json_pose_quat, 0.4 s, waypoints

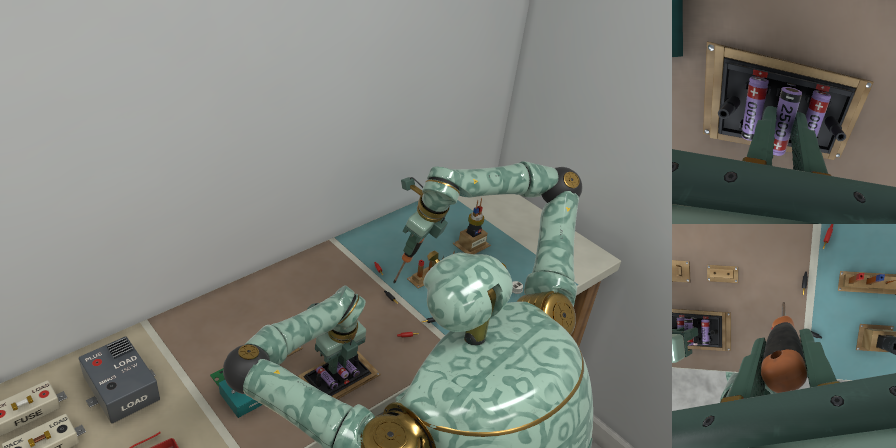R 453 -232 276, 29 1 -96, 14 -99 4, 33. L 449 15 44, 9 -1 -100, -14 -99 0, 17. Base. Camera -365 853 1373, 56 -56 -61, -70 -72 2
{"right": {"position": [0.453, -0.232, 0.276], "rotation": [0.007, 0.987, 0.074, 0.145], "gripper": 0.033}, "left": {"position": [0.449, 0.015, 0.044], "rotation": [0.004, 0.996, -0.071, 0.045], "gripper": 0.017}, "base": [0.000, 0.000, 0.000]}

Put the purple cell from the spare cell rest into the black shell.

{"right": {"gripper": 0.000}, "left": {"position": [0.450, 0.015, 0.038], "gripper": 0.000}}
